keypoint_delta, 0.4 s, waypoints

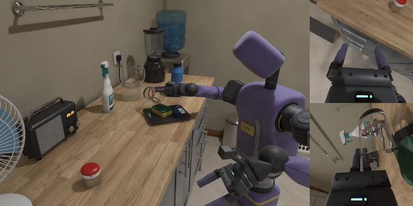R 9 428 1145, -92 11 37, 6 99 -14, 6. L 122 440 440, -84 54 -5, -6 0 100, 68. Camera 1475, 0 40 91, 100 1 0

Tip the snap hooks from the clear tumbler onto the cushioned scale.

R502506498500497498498486501 L500500500
